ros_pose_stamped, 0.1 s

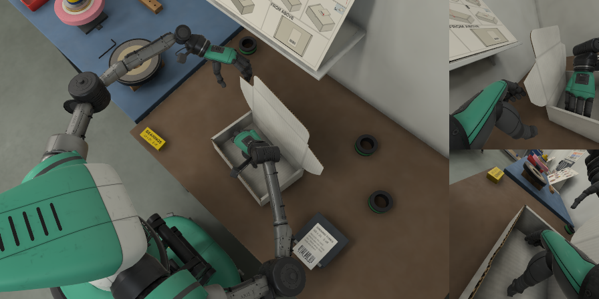R 512 35 16, 3 3 -100, 17 99 3, 96, tips 15 -13 123, 21 106 124, 5 105 126, -13 107 122, -28 103 103. L 636 188 157, -8 -50 -86, -64 69 -34, 70, tips 15 -4 125, 21 -89 126, 4 -89 125, -13 -90 121, -28 -92 108. Base. Camera 235 -327 1183, 19 33 -92, 71 -70 -11
right_pose: {position: {x: 0.5124, y: 0.0351, z: 0.0156}, orientation: {x: 0.085, y: 0.996, z: 0.014, w: 0.014}}
right_gripper: {position: 0.0960}
right_thumb: {thumb_x: 0.0152, thumb_y: -0.0125, thumb_z: 0.1229}
right_index: {index_x: 0.0206, index_y: 0.1060, index_z: 0.1239}
right_middle: {middle_x: 0.0046, middle_y: 0.1048, middle_z: 0.1260}
right_ring: {ring_x: -0.0128, ring_y: 0.1071, ring_z: 0.1220}
right_little: {little_x: -0.0276, little_y: 0.1030, little_z: 0.1030}
left_pose: {position: {x: 0.6356, y: 0.1885, z: 0.1570}, orientation: {x: 0.321, y: -0.910, z: 0.232, w: 0.123}}
left_gripper: {position: 0.0703}
left_thumb: {thumb_x: 0.0153, thumb_y: -0.0038, thumb_z: 0.1245}
left_index: {index_x: 0.0212, index_y: -0.0891, index_z: 0.1256}
left_middle: {middle_x: 0.0039, middle_y: -0.0891, middle_z: 0.1254}
left_ring: {ring_x: -0.0126, ring_y: -0.0899, ring_z: 0.1214}
left_little: {little_x: -0.0275, little_y: -0.0917, little_z: 0.1083}
base: {forward: 0.0000, left: 0.0000, turn_left: 0.000}

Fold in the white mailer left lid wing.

right_pose: {position: {x: 0.5113, y: 0.0337, z: 0.0004}, orientation: {x: 0.085, y: 0.996, z: -0.010, w: 0.005}}
right_thumb: {thumb_x: 0.0151, thumb_y: -0.0110, thumb_z: 0.1237}
right_middle: {middle_x: 0.0033, middle_y: 0.1088, middle_z: 0.1274}
right_ring: {ring_x: -0.0128, ring_y: 0.1064, ring_z: 0.1220}
right_little: {little_x: -0.0279, little_y: 0.1040, little_z: 0.1016}
left_pose: {position: {x: 0.6377, y: 0.1897, z: 0.1546}, orientation: {x: 0.321, y: -0.910, z: 0.232, w: 0.125}}
left_thumb: {thumb_x: 0.0150, thumb_y: -0.0034, thumb_z: 0.1243}
left_index: {index_x: 0.0212, index_y: -0.0887, index_z: 0.1254}
left_middle: {middle_x: 0.0039, middle_y: -0.0893, middle_z: 0.1255}
left_ring: {ring_x: -0.0126, ring_y: -0.0901, ring_z: 0.1214}
left_little: {little_x: -0.0273, little_y: -0.0919, little_z: 0.1084}
